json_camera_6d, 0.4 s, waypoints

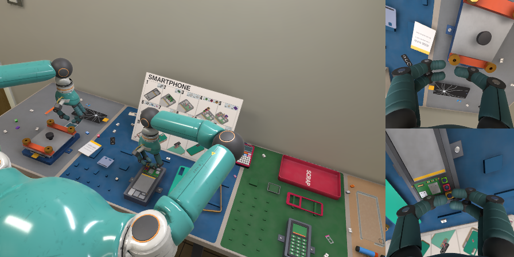R -171 142 1116, -12 76 64, -82 -44 36, 5, tips 0 -13 130, 12 11 131, -12 6 129. L -490 -32 1157, -11 77 62, -98 -19 5, 14, tips 0 17 129, 12 -15 131, -12 -15 130. Base. Camera 881, 9 -76 -65
{"right": {"position": [-0.171, 0.142, 1.116], "rotation": [-0.554, 0.482, -0.679, -0.823, -0.438, 0.361], "gripper": 0.005, "thumb": [0.000, -0.013, 0.130], "index": [0.012, 0.011, 0.131], "middle": [-0.012, 0.006, 0.129]}, "left": {"position": [-0.490, -0.032, 1.157], "rotation": [-0.161, 0.605, -0.780, -0.980, -0.189, 0.055], "gripper": 0.014, "thumb": [0.000, 0.017, 0.129], "index": [0.012, -0.015, 0.131], "middle": [-0.012, -0.015, 0.130]}, "base": [0.000, 0.000, 0.000]}

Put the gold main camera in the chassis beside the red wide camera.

{"right": {"position": [-0.171, 0.142, 1.116], "rotation": [-0.554, 0.482, -0.679, -0.823, -0.438, 0.361], "gripper": 0.014, "thumb": [0.000, -0.017, 0.130], "index": [0.012, 0.015, 0.131], "middle": [-0.012, 0.014, 0.130]}, "left": {"position": [-0.490, -0.032, 1.157], "rotation": [-0.161, 0.605, -0.780, -0.980, -0.189, 0.055], "gripper": 0.014, "thumb": [0.000, 0.016, 0.129], "index": [0.012, -0.015, 0.131], "middle": [-0.012, -0.015, 0.130]}, "base": [0.000, 0.000, 0.000]}
